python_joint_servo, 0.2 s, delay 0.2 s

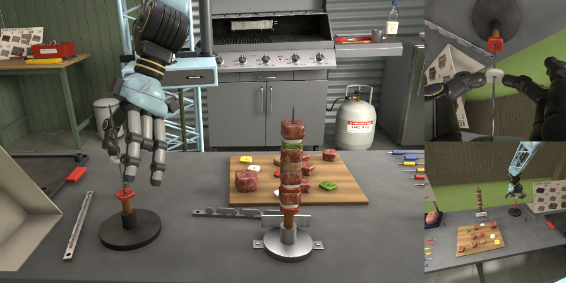R joints -30 40 -30 98 -13 31 -20, 828 2 979, 31 -38 -87, 77 64 -1, 26, tips 0 -27 158, 30 95 176, 0 22 160, -30 95 176. Torso joints 502. Base. Camera 1487 181 1278, -92 1 -38, 3 100 -5
arm.servo_j([-0.528, 0.704, -0.518, 1.714, -0.233, 0.533, -0.345])
arm.gripper.move(0.026)
arm.move_thumb(0.000, -0.027, 0.158)
arm.move_index(0.030, 0.095, 0.176)
arm.move_middle(0.000, 0.022, 0.160)
arm.move_ring(-0.030, 0.095, 0.176)
torso.move(0.502)
base.move(0.000, 0.000, 0.000)

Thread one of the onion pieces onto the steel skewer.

arm.servo_j([-0.534, 0.805, -0.524, 1.735, -0.239, 0.419, -0.291])
arm.gripper.move(0.011)
arm.move_thumb(0.000, -0.024, 0.156)
arm.move_middle(0.000, 0.016, 0.158)
